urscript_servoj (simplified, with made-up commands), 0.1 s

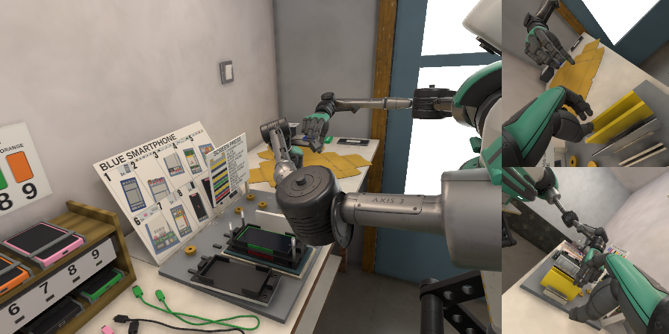R joints 71 67 -63 63 152 -95 -94, 482 -346 165, 1 58 -81, -1 81 58, 79, tips 15 0 125, 24 94 125, 6 94 125, -10 40 66, -22 40 59. L joints 81 -3 -73 61 84 -58 -37, 518 -214 100, 14 -7 -99, 2 100 -7, 9, tips 15 -35 124, 24 -59 125, 6 -59 126, -10 -40 66, -22 -39 60. Torso joints 258. Base. Camera 198 558 494, 47 -79 -38, -87 -48 -9
right: servoj([1.2384, 1.1663, -1.1072, 1.0940, 2.6553, -1.6613, -1.6462])
right: rq_move(45)
right: set_thumb([0.015, 0.000, 0.125])
right: set_index([0.024, 0.094, 0.125])
right: set_middle([0.006, 0.094, 0.125])
right: set_ring([-0.010, 0.040, 0.066])
right: set_little([-0.022, 0.040, 0.059])
left: servoj([1.4120, -0.0590, -1.2822, 1.0609, 1.4707, -1.0176, -0.6441])
left: rq_move(230)
left: set_thumb([0.015, -0.035, 0.124])
left: set_index([0.024, -0.059, 0.125])
left: set_middle([0.006, -0.059, 0.126])
left: set_ring([-0.010, -0.040, 0.066])
left: set_little([-0.022, -0.039, 0.060])
set_torso([0.258])
set_base([0.000, 0.000, 0.0000])

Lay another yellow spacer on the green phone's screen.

right: servoj([1.2370, 1.1651, -1.1082, 1.0926, 2.6545, -1.6609, -1.6473])
right: set_thumb([0.015, 0.000, 0.124])
right: set_little([-0.021, 0.040, 0.059])
left: servoj([1.4156, -0.0553, -1.3216, 1.0544, 1.4987, -0.9850, -0.6512])
left: rq_move(229)
left: set_thumb([0.015, -0.034, 0.125])
left: set_index([0.024, -0.058, 0.125])
left: set_ring([-0.010, -0.041, 0.066])
left: set_little([-0.021, -0.039, 0.060])
set_base([0.000, 0.000, 0.0002])
